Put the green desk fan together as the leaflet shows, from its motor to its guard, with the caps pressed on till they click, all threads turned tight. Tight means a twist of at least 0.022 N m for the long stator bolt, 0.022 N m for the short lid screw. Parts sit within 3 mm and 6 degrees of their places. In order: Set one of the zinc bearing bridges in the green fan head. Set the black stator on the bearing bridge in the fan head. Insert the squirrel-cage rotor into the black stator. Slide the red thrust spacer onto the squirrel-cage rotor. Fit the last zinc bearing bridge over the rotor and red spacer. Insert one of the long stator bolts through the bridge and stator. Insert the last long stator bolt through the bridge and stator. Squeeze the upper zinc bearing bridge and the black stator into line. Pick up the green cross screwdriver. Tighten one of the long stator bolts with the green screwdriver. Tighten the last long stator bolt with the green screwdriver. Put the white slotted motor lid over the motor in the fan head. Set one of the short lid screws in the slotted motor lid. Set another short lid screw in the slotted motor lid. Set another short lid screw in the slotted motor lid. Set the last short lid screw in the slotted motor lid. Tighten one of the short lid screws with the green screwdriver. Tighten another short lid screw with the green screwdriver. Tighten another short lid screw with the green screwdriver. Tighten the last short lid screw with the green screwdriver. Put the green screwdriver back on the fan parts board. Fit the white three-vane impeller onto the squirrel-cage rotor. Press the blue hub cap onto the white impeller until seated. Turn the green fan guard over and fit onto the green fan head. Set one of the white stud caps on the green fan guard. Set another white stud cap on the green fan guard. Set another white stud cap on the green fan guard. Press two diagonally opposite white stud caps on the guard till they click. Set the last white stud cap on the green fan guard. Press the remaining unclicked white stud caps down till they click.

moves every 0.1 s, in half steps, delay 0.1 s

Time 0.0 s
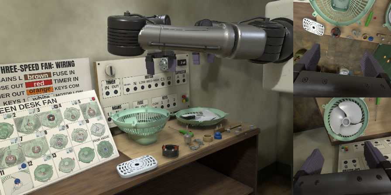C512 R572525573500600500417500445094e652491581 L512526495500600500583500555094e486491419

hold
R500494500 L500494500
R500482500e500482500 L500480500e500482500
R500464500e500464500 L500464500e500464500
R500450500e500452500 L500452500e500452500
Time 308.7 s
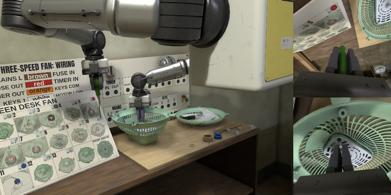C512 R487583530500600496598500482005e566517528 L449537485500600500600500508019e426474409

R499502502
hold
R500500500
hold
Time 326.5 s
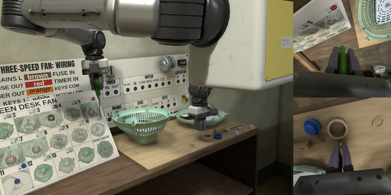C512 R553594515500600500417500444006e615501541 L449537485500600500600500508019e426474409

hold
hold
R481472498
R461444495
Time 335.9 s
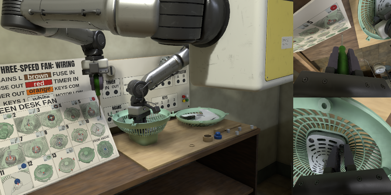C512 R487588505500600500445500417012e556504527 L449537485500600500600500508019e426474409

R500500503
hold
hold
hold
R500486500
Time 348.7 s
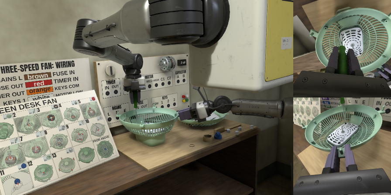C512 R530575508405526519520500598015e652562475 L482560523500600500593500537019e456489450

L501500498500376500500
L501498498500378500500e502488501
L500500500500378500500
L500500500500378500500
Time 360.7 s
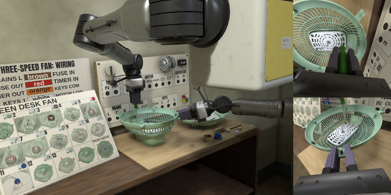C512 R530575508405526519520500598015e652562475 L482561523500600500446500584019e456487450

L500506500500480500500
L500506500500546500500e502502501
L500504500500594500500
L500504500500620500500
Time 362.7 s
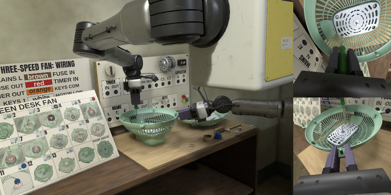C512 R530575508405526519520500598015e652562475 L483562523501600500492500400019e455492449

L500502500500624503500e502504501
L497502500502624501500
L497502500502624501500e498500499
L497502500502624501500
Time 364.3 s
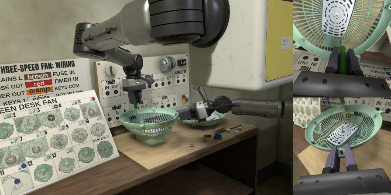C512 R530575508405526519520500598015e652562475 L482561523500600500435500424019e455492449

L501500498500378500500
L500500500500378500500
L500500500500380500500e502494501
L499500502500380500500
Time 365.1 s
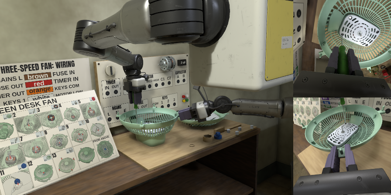C512 R530575508405526519520500598015e652562475 L482561523500600500586500450019e455490450

L500502500500380500500e502496501
L500500500500378500500
L500498500500378500500
L500500500500380500500e502494501
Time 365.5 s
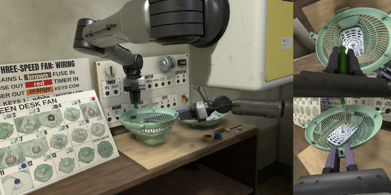C512 R530575508405526519520500598015e652562475 L482561523500600500594500534019e456490450

L500502500500380500500
L501500498500380500500e502490501
L500498497501378498500
L500498500500378500500e503486502
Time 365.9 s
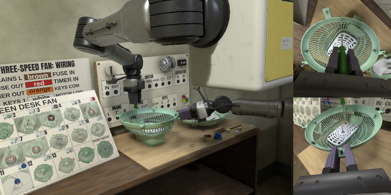C512 R530575508405526519520500598015e652562475 L482561523500600500535500594019e456488450

L500500500500380500500
L500500500500380500500
L500500497500386500500e500490500
L500500500500418500500
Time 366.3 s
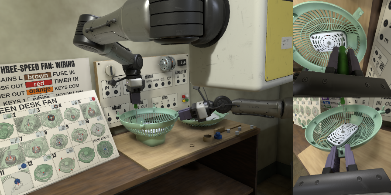C512 R530575508405526519520500598015e652562475 L482561523500600500452500588019e456486450

L500500500500458500500
L500500500500484500500
hold
hold
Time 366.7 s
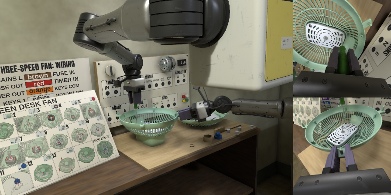C512 R530575508405526519520500598015e652562475 L482561523500600500436500577019e457486451

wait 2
L502502501
L502506501
L500508500500508500500
L500506500500548500500
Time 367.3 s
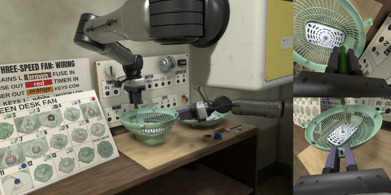C512 R530575508405526519520500598015e652562475 L482562523500600500438500578019e457486451

L500504500500594500500
L501504498500620500500e498506499
L500504497500624500500
L500504497500626500500
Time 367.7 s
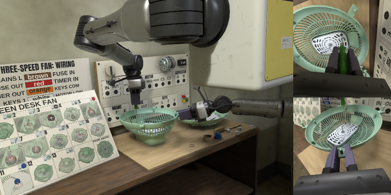C512 R530575508405526519520500598015e652562475 L482562523500600500509500600019e456488450

L500504497500624500500e495512496
L501504498500624500500
L501504498499616502500e502504501
L501504498499576502500
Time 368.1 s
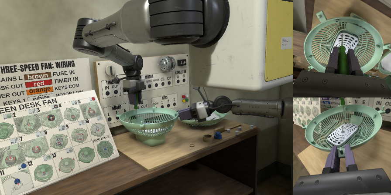C512 R530575508405526519520500598015e652562475 L482562523500600501582500557019e456489450

hold
hold
L500504500498500499500
hold
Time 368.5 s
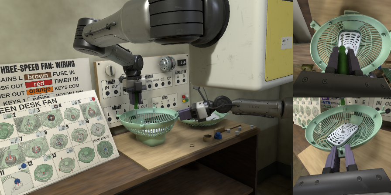C512 R530575508405526519520500598015e652562475 L482562523500600500589500546019e456489450

L501504498500500500500
hold
hold
L501504498500548500500
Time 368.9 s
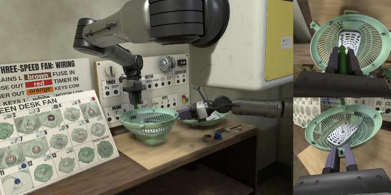C512 R530575508405526519520500598015e652562475 L482562523500600500589500546019e456489450

L503504500500598500500e500508500
L503504500500622500500
L504504498500624500500e500504500
L502504497500624500500
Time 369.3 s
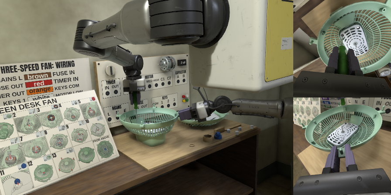C512 R530575508405526519520500598015e652562475 L482562523500600501596501470019e456491450

L501504498498626499500
L501504498497624500500e503504502
L501504498500616500500
L501504498500574500500
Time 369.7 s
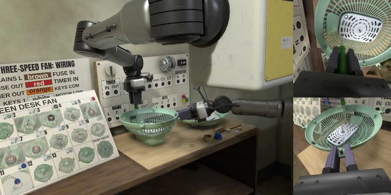C512 R530575508405526519520500598015e652562475 L483562523500600500538500408019e456491450

L501504498500530500500
hold
hold
L501504498500548500500
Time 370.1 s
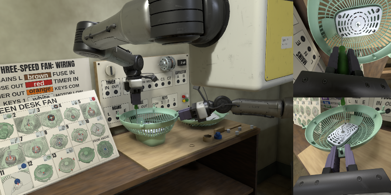C512 R530575508405526519520500598015e652562475 L483562523500600501525501403019e455492449

L501504498500598500500e500502500
L500504497500620500500
L500504497499622502500
L500504497499624502500e500504500
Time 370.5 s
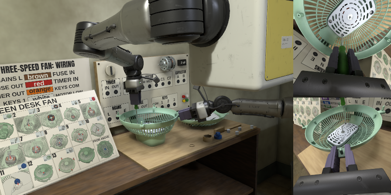C512 R530575508405526519520500598015e652562475 L483562523500600501450500413019e455492449

L500504497500624500500
L498504499500624500500
L498504499500616500500e500502500
L500504500500574500500
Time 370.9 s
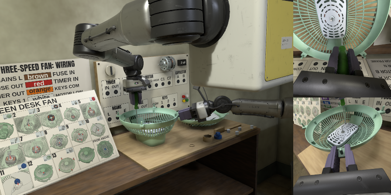C512 R530575508405526519520500598015e652562475 L483562523500600500402500483019e455493449

L500504500500528500500
hold
L500504500500500500500
hold
L501502498
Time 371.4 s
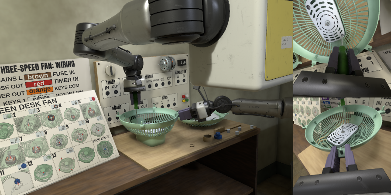C512 R530575508405526519520500598015e652562475 L483562523500600500400500496019e455493449

L501498498502494501500
L500494500500480500500
L498494499500442500500
L500498500500404500500e500496500
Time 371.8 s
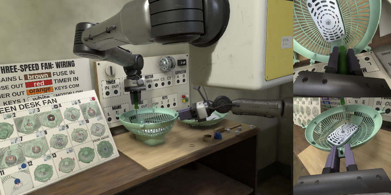C512 R530575508405526519520500598015e652562475 L483561522500600500403500477019e455492449

L500500500500384500500
L502498501500380500500e502496501
L500500500500380500500
L500500500500380500500e502492501
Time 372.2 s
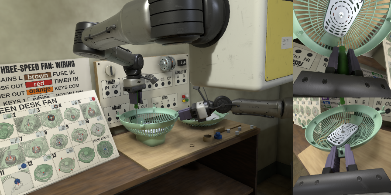C512 R530575508405526519520500598015e652562475 L483561523500600500453500412019e455492449

L500500500500378500500
L502498501500378500500
L500500500500380500500e500498500
L500500500500380500500
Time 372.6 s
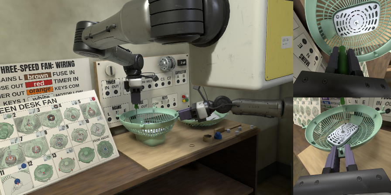C512 R530575508405526519520500598015e652562475 L483561523500600500538500407019e455491449

L500500500500380500500e502492501
L500500500500378500500
L499500502500378500500e503490502
L500500500500380500500
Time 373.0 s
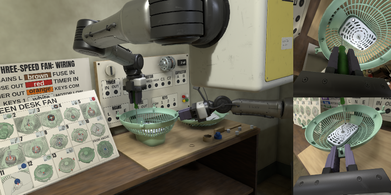C512 R530575508405526519520500598015e652562475 L483561523500600500595500469019e456490450

L500498500500380500500
L500500500500380500500e502494501
L500500500500378500500
L500500500500378500500
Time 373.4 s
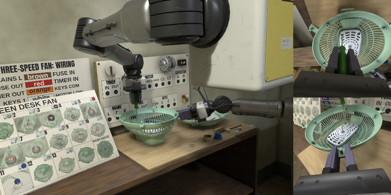C512 R530575508405526519520500598015e652562475 L483561523500600500585500553019e456489450

L498500499501378498500e500492503
L498500499500380500500
L500498500500380500500
L501502498500380500500e502492501
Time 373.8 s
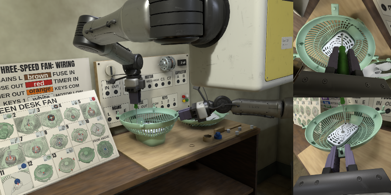C512 R530575508405526519520500598015e652562475 L483561523500600500514500599019e456487450

L501500498500380500500
L500498500500386500500
L498500499500420500500e502490504
L498500499500458500500
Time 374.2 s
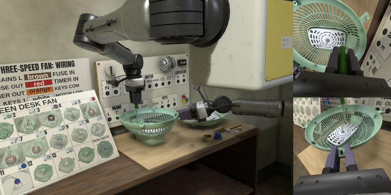C512 R530575508405526519520500598015e652562475 L482561522500600500442500581019e457486451

L500500500500484500500
L500500500
hold
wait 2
L499502502
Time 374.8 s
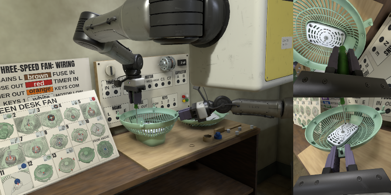C512 R530575508405526519520500598015e652562475 L483561522500600500436500577019e457485451

L499504502
L500506500500506500500
L500504500500548500500
L500502500500594500500
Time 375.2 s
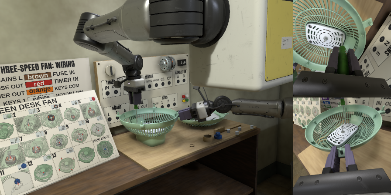C512 R530575508405526519520500598015e652562475 L482562523500600500447500585019e457486451

L500502500500618500500e498508499
L501502498500624500500
L501502498500624500500
L500502500500624500500e498508499
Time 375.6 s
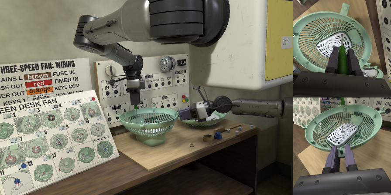C512 R530575508405526519520500598015e652562475 L482562523500600500531500595019e456488450

L500502500500624500500
L500502500500616500500
L501502498500574500500
L500502500500530500500
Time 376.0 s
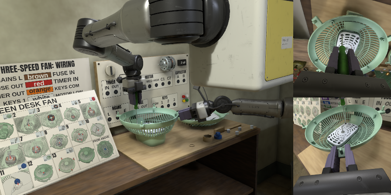C512 R530575508405526519520500598015e652562475 L482562523500600500588500548019e456490450

hold
hold
L501502498499548502500e503496502
L501502498499598502500
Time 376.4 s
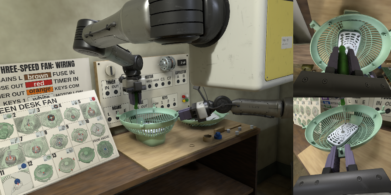C512 R530575508405526519520500598015e652562475 L482562523500600500594500535019e456490450

L500502500500622500500e500504500
L500500500500622500500
L503500500500624500500e502500501
L503500500502626501500
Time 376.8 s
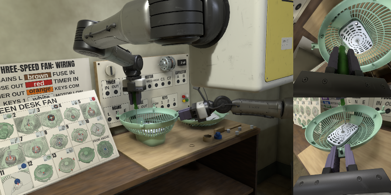C512 R530575508405526519520500598015e652562475 L483562523500600500587500451019e456491450

L501500498500626500500
L500500500500618500500e498506499
L502500501500580500500
L503500500500534500492
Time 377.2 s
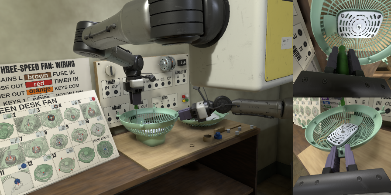C512 R530575508406526519520500598015e652562475 L483562523500600500530500405022e455491450

hold
L500500500
hold
L500500500498504499500
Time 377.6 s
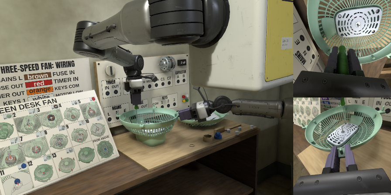C512 R530575508406526519520500598015e652562475 L483562523500600500527500404022e455491449

hold
L500500500500504500500
hold
hold
L500502500500480500500
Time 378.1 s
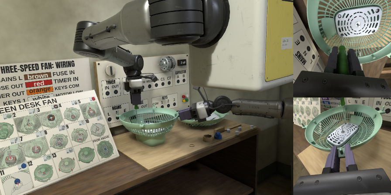C512 R530575508406526519520500598015e652562475 L483562523500600500526500403022e455491449

L500500500500462500500
L500496500500470500500
L500490500500480500500
L500486500500454500500e498486499
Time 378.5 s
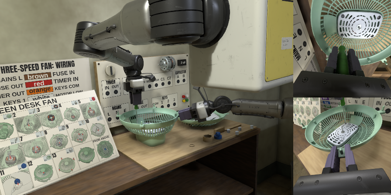C512 R530575508405526519520500598015e652562475 L483561523500600500544500410022e455491449

L500484503500418500500e502480501
L500484503500398500500e502482501
L503486502500394500500e502490501
L506486505500392500500e506486505
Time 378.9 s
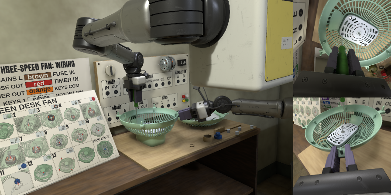C512 R530575508405526519520500598015e652562475 L483558523500600500586500449022e455488450

L513488510500394500500
L525492517500394500500
L535498523501394498500
L539500525501392498500e537496527
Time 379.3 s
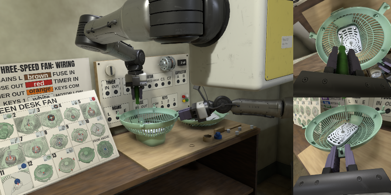C512 R530575508405526519520500598015e652562475 L487556526500600500597500524022e460487453

L537500524500394500500
L532502520500396500500
L526506515500398500500
L514508508500396500500e518500512
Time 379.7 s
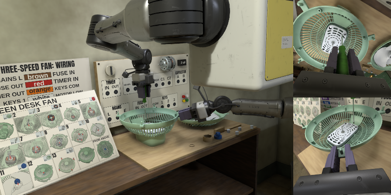C512 R530575508405526519520500598015e652562475 L494557530500600500554500584022e467487457

L506508505500394500500e512494507
L502508501500394500500e506494502
L500510500500396500500e505500504
L500510500500408500500e501500498
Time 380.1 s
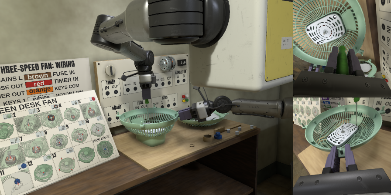C512 R530575508405526519520500598015e652562475 L495559531500600500481500598022e469487458

L500510500500424500500e503498500
L500504500500450500500e503498502
L498502499500474500500
hold
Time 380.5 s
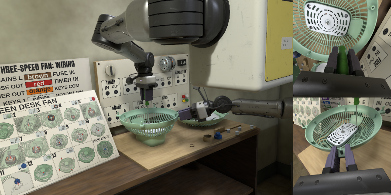C512 R530575508405526519520500598015e652562475 L495560531500600500438500579022e469487459

hold
hold
hold
L498502499
L498504499
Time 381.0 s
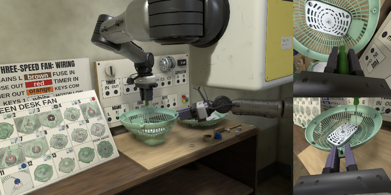C512 R530575508405526519520500598015e652562475 L495560531500600500437500578022e469487459

L500506500500508500500
L500504500500548500500
L500502500502594501500
L500502500500620500500e498508499
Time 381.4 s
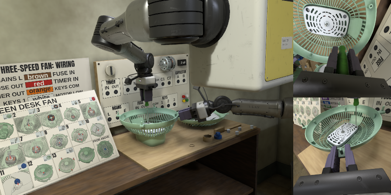C512 R530575508405526519520500598015e652562475 L495561531500600500466500594022e468488458

L500502500500624500500
L502502501500624500500
L500502500500624500500e498508499
L500502500500624500500
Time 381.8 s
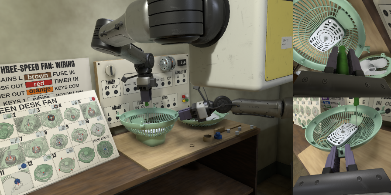C512 R530575508405526519520500598015e652562475 L495561531500600500552500585022e468490458

L501502498500624500500e498504499
L503502500500624500500
L503502500499624502500
L501502498500624500500e498504499
